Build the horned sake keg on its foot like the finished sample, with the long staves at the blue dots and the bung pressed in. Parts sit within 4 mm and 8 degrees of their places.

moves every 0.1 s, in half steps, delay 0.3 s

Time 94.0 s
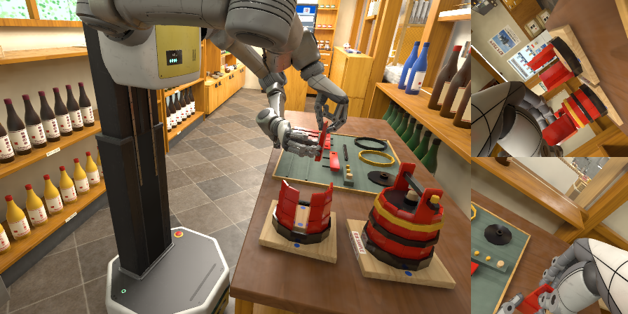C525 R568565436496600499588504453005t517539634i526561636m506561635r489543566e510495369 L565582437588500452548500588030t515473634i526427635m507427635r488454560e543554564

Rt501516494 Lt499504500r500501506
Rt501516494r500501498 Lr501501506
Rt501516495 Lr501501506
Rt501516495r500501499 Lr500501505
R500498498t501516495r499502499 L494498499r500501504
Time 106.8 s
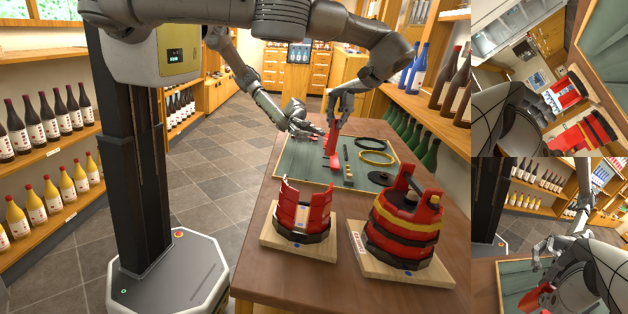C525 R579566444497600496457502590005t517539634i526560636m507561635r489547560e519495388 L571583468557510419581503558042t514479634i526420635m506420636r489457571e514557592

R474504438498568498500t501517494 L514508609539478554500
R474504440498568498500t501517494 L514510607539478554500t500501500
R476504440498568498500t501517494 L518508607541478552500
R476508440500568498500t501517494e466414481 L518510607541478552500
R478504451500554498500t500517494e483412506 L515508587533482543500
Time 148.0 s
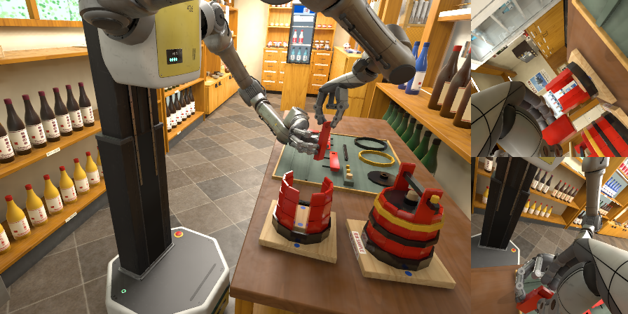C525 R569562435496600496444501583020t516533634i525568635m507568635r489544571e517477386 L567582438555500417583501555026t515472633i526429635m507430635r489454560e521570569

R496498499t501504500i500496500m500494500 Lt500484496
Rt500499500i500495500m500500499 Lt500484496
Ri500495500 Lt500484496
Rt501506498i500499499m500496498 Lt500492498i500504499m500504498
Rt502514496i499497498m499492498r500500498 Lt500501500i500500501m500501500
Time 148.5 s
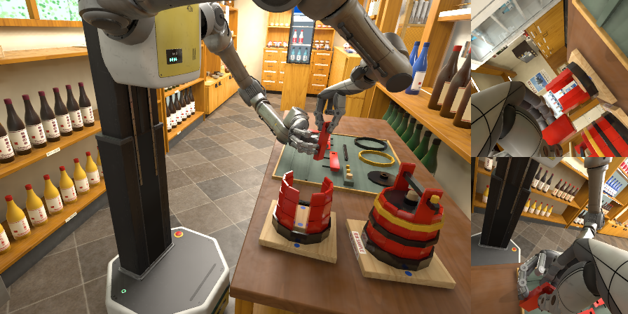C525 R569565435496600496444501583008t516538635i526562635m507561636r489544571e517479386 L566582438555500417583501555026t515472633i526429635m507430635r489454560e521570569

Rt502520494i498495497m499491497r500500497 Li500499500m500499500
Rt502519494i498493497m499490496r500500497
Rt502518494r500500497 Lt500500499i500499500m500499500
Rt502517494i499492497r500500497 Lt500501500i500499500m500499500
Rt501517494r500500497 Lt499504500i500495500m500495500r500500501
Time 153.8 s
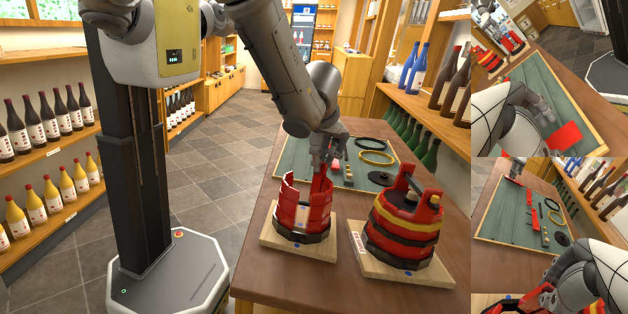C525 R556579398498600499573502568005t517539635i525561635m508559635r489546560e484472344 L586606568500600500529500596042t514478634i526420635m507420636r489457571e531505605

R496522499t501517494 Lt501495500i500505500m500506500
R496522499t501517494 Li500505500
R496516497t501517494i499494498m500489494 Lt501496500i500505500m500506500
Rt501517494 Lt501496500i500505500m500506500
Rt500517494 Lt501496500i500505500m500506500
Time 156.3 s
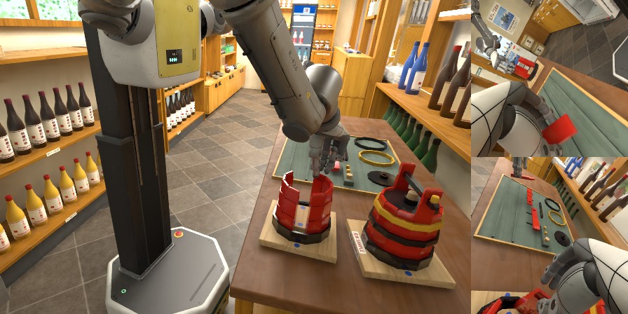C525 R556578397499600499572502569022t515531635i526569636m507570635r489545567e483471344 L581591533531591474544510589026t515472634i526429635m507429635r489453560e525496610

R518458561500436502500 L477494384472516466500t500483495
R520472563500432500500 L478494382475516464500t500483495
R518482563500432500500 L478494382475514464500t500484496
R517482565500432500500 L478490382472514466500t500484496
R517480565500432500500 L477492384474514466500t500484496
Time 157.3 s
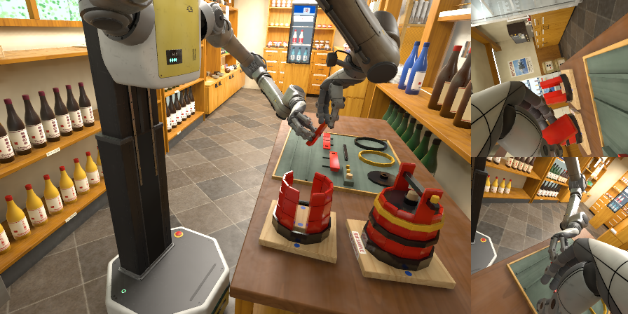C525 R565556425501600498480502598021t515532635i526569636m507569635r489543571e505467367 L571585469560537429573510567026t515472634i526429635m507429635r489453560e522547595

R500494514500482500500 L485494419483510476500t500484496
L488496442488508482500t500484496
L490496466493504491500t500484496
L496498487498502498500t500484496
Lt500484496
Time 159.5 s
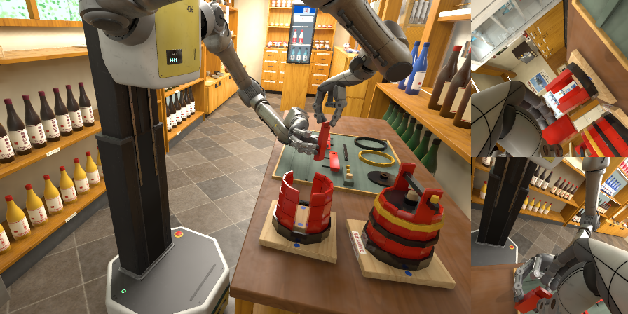C525 R568561436500600497445503583021t515532635i526569636m507569635r489543571e515475383 L566582438555500417583500555026t515472634i526429635m507429635r489453560e520571569

R496500499t501505500i500494500m500495500 Lt499484496
Rt500501500i500499500m500495500 Lt499484496
Rt501505498i499497499m500499499 Lt499484496
Rt501513496i499494498m500497498r500500498 Lt499484496
Rt502519493i498491496m500494496r500500497 Lt499492498i499504499m500504499
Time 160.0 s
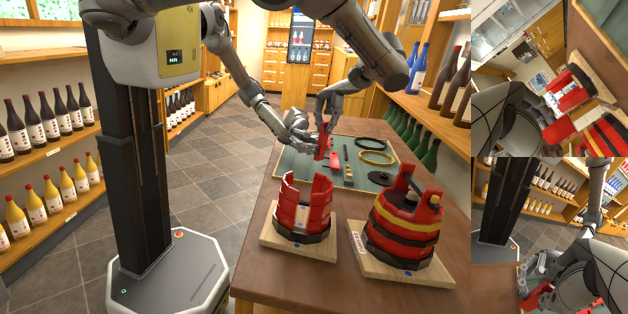C525 R568565435499600497444502583007t516538635i526561636m507562636r489543571e516479384 L566582438555500416584500555026t515472634i526429635m507429635r489453560e520571569

Rt502519493i498490496m499492496r500500497 Lt500499500i500501500m500501500
Rt502518493r500500497 Lt500501500i500499500m500499500
Rt502518494r500500497
Rt502518494r500500497 Lt500500499i500499500m500499500
Rt502518494r500501497 Li500499500m500499500
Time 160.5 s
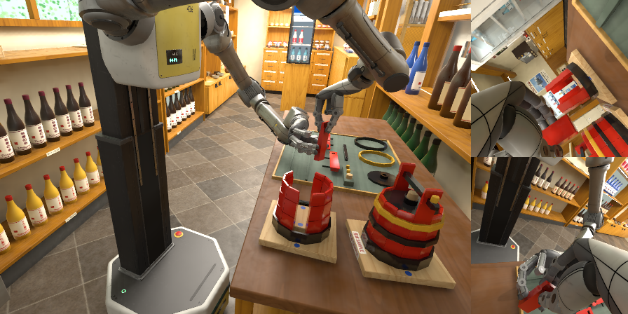C525 R568565435499600497444503583005t517540634i526561636m507562635r489544568e516479384 L566582438555500416584500555029t515473634i526428636m507429636r489453560e520571569

Rt501518494r500501497 Lt499504500i500495500m500495500
Rt501518493r500501497 Lt499507501i500494500m500493500r500502505
Rt501518493 Lt499505501i500495500
Rt501518493r500501498 Lt500501500m499497500r500501506
Rt501517494 Lr500501506
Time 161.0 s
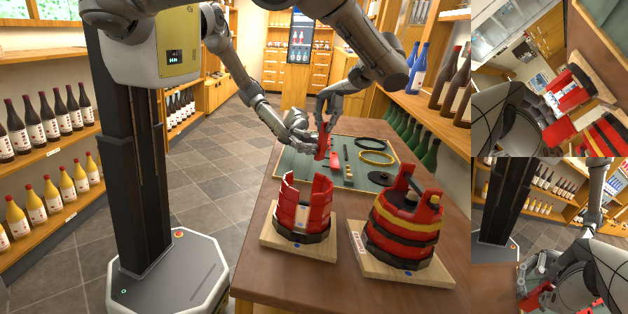C525 R568565435499600497444503583005t517540635i526561636m506562635r489545563e516479384 L566582438555500416584500555035t514476634i526424635m507424636r489453560e520571569

Rt501517494r500502499 Lr500501505
Rt501517494
Rt501517494 Lr500501502
R503498490t501517494 L491498507
R514498474t501517494 L481498524
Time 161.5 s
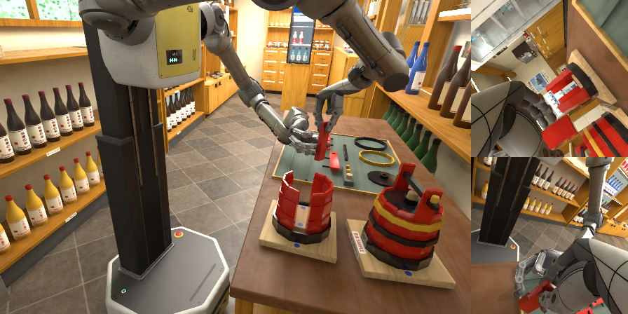C525 R568565436499600497444503583005t517540634i526561636m506562635r489547560e516479384 L566582438555500416584500555042t514479634i526421636m507420636r489456570e520571569

R503502450500508498500t501517494e493504479 L478500541499492508500
R473510430500520498500t501517494 L485504552497478524500
R439516415500530498500t501517494 L500504548493466537500
R415520410500536498500t501517494 L513504536492458547500
R411526413502536498500t500517494 L525506528493454552500
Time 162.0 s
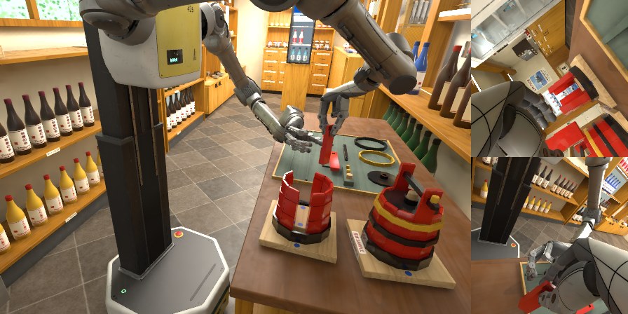C525 R569566428500600496448503585005t517540634i526561636m506562635r489547560e516479382 L564583444558502419581504559042t514479634i526421636m507420636r489457571e516571573

R420532423502532498500t500517494 L529508526493452554500
R438534439500522498500t500517494 L533508527493452552500
R457532460500512500500t500517494 L532506529493452552500
R475524478t500517494 L534506529491452551500
R489510490t500517494 L534506529491452551500
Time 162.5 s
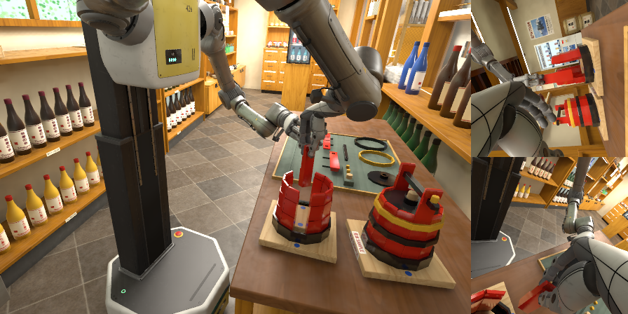C525 R549573406501600497475503597005t517540634i526561636m506562635r489547560e497475355 L570586455578530445543538582042t514479634i526421636m507420636r489457571e498577576

Rt500517494 L535504527493452552500
Rt500517494 L537504527493452552500
R498498502t500517494 L539504527493452554500
Rt500517494 L539504527493452554500
Rt500517494 L538506529495452552500e527518423
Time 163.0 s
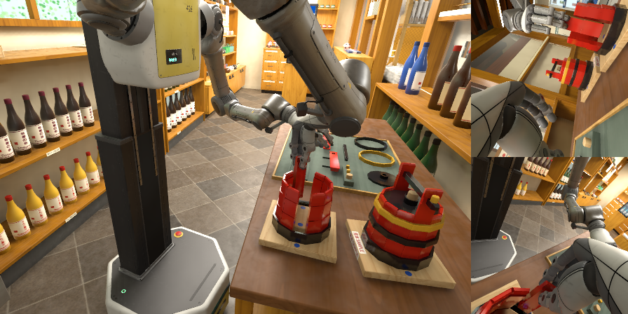C525 R545577402501600497479503598005t517540634i526561636m506562635r489547560e491477349 L579589463572564475484550585042t514479634i526421636m507420636r489457571e490584568

Rt500517494 L540506530495452552500e535514418
Rt500517494 L540506530493452554500e549506420
Rt500517494 L542506530493452554500e559498423
Rt499517494 L540516530495454550500e558494429
Rt499517494 L538528529496456548500
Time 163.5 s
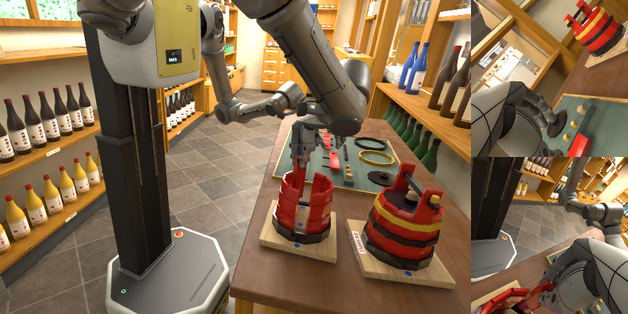C525 R545577402501600497478503598005t517540634i526561636m506562635r489547560e491477349 L589593472540592494430534563042t514479634i526421636m507420636r489457571e495588551

Rt499517494 L529538522497466538500
Rt499517494 L518542513497480522500
Rt499517494 L507536507499490508500
Rt499517494
Rt499517494 L498502500
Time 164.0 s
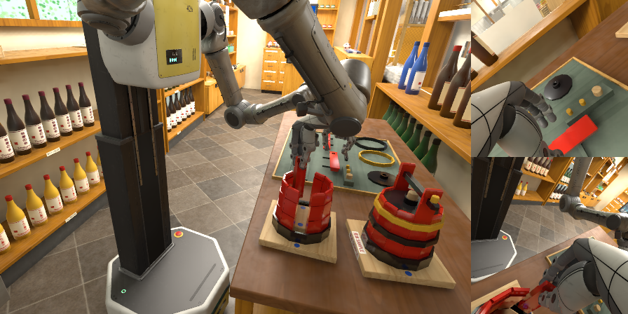C525 R545577402501600497478503598005t517540634i526561636m506562635r489547560e491476349 L597601479501600497405502532042t514479634i526421636m507420636r489457571e507587536

Rt499517494
Rt499517494
Rt499517494
Rt499517494
Rt499517494 L500496502
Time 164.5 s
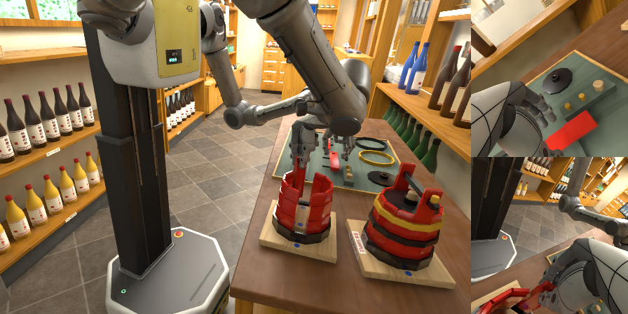C525 R545577402501600497478503598005t517540634i526561636m506562635r489547560e491476349 L597605479499600497404500529042t514479634i526421636m507420636r489457571e506587534

Rt499517494
Rt499517494 L500498502
Rt498517494
Rt498517494
Rt498517494 L498500502
R494504499502500502500t498517494 L500510500
R493510495t498517494 L500522500
R491514493502500502500t498517494e500512498 L500526500
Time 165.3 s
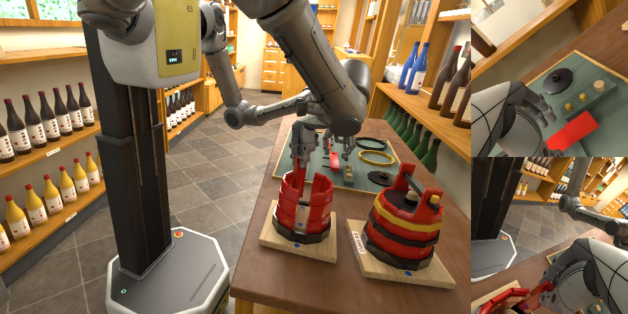C525 R545577402501600497478503598005t517540634i526561636m506562635r489547560e491476349 L598605480499600496404500529042t514479634i526421636m507420636r489457571e507587534

R491514493502500500500t498517494e500512498 L498524502
R492512497502500500500t498517494e504514501 L498520502
R496512499t498517494i498489496 L498516502t500498500i500502500m500503500
R498514502t498517494m500493497 L498508502t501495500i500505500m500506500
R498518502t498517494 Li500505500
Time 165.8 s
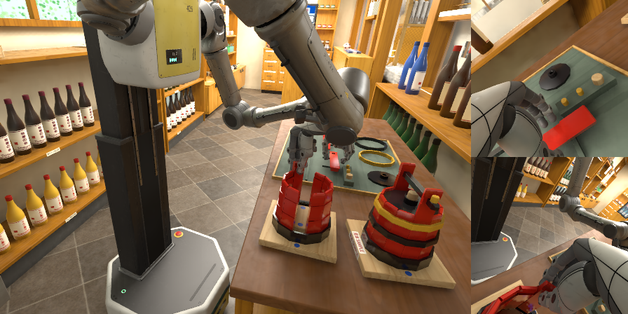C525 R543581401499600499478501598005t517540634i526561636m506562635r489547560e491478348 L598610480499600497404500529042t514479634i526421636m507420636r489457571e505588535

R498520500t498517494 L498498500t501496500i500506500m500506500
R498520500t498517494 Lt501496500i500506500m500506500
R498512502t498517494 Li500506500m500506500
Rt498517494 Lt500501500i500501500m500501499
Rt498517494 Lt500493499i499503499m500503498r500500499
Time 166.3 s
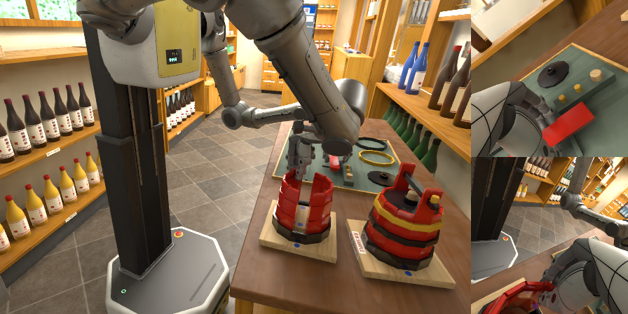C525 R543586400499600499478500598005t517540634i526561636m507562635r489547560e492482348 L598612480499600497404500529030t515473634i526427636m506428636r489457571e504588535

Rt498517494 Lt501486496i499505498m500506497r500500497
Rt498517494 Lt502481495i499508498m500508497
Rt498517494 Lt501483496r500500497
Rt498513496i498492498m500494498 L500494500t501484496i499509498m500509497r500500497
Rt499504499i499497499m500498499 L500480502t501484496r500500497
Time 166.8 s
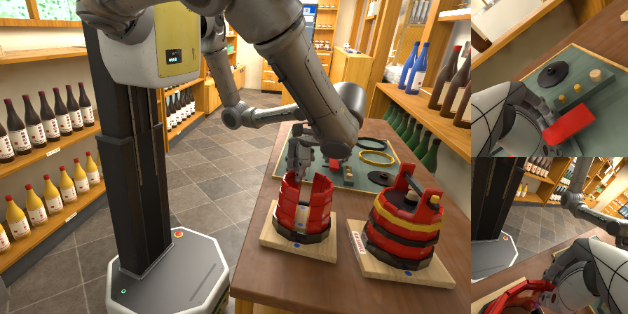C525 R543587401499600499478501598005t517540634i526561636m507562635r489547560e492483348 L598612480499600497404500529026t515472634i526430635m507430635r489457569e504588535

Rt500499500i500501500m500501500 L498460500500500498500t501484496r500500497
L493438495503504494500t501484496r500499497
Ri500501500m500501500 L486426486508510487500t501483496r500499497
Rt500500499i500501500m500501500 L474430470516520474500t501483495r500499497
R498496500t500498500i500503500m500503500 L463442459521530461500t501483495r500499498
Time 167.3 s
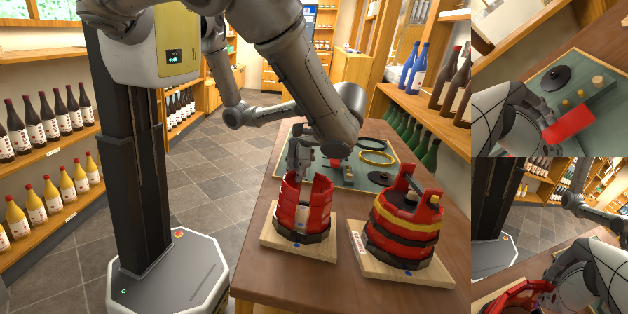C525 R543587401499600499478501598008t516538635i526562636m507562635r489547560e492483348 L598607479500600497404501529025t515471634i526430636m507430635r489457565e505588535

R498486500t499493500i500507500m500507500r500499503 L458462452527536453500t501483495
R498470502m500506500r500497506 L456478452527536453500t501484496r500498499
R498452502t499496500i500503500m500503500r500497507 L454488449527538453500t501484496
R500436502500502500500r500498507 L456492452527538453500t501484496e489498537
R505420509500512500500 L456492452527538451500t501483496
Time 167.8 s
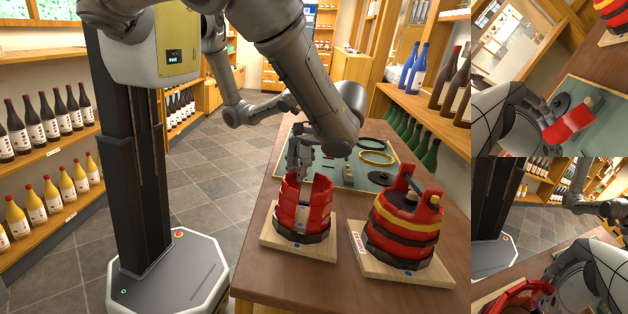C525 R543585400499600499478501598018t516534635i526568636m507568635r489546562e492483348 L591592470532594511418522553025t515471634i526430636m507430635r489455561e504588538

R508414517500524502500r500500503 L456492454527538451500t501483496
R516424528500544502500t500501500 L456494454527538453500t501483495m499508497
R523442537500560500500 L460494456527538453500t501483495
R529460542500570500500 L461496456527538451500t501483495
R529472542498572500500 L461496456527538451500t501484496e524484531
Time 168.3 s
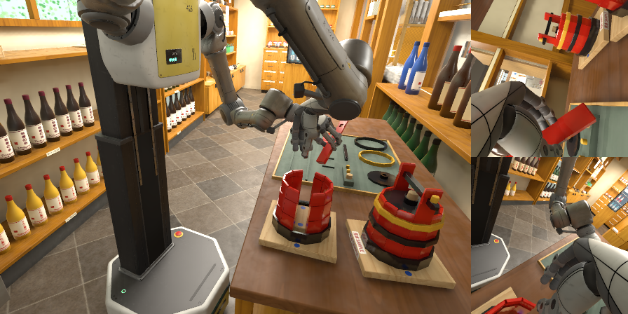C525 R545566403499600499491501600022t515531635i526569636m507570635r489543571e488470347 L581588458573567513454534582025t515472634i526431636m507430635r489453560e500588546

R528476544498572500500 L461496456528538453500t501484496
R528476546500572498500 L463494459528538453500t501484496
R528478546500572498500 L467494461526538455500t501483496
R528478544498572500500 L471496464524534459500t501483496
R528478544498572500500 L477496473519528466500t501483495
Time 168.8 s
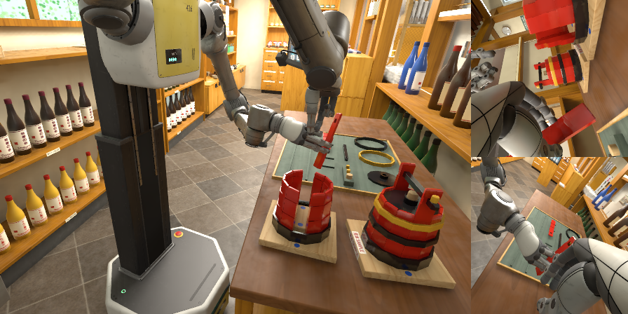C525 R552557414497600499552502585021t516532635i526569636m507570635r489544571e485457351 L572584445596528497497521598025t515471634i526430636m507430635r489453560e504585554

R528476544498572500500 L482498481513520476500t501483495
R528476544498572500500 L491498491508512487500t501483495
R528478544496572497500e533446628 Lt501484496
R527480542496570497500e529462617 L498498500t501484496
R523482537496564499500e523476602 Lt501484496
